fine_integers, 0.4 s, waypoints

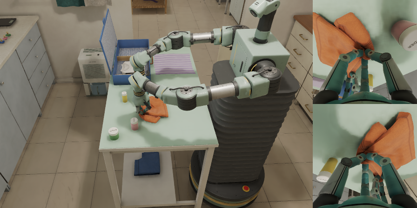R 615 -73 888, -6 12 -99, -49 86 14, 6, tips 0 -4 148, 8 8 149, -14 10 145. L 614 54 888, -6 -12 -99, 49 86 -14, 7, tips 0 8 147, 6 -8 148, -13 -8 146. Base. Camera 573 1094 1855, -3 -75 -66, -100 4 -1
61522,-7319,88827,8011,-30055,-2119,612,0,-449,14751,830,801,14877,-1410,977,14507,61447,5412,88783,-8010,-30040,2124,660,0,795,14730,623,-804,14789,-1335,-841,14596,0,0,0

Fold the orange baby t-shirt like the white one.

61642,-7377,88671,8036,-30113,-2098,0,0,597,14186,-442,-306,14025,-817,452,14164,61614,5474,88606,-8003,-30075,2075,0,0,-66,14254,-539,302,13981,-546,-278,14163,-18,-17,2
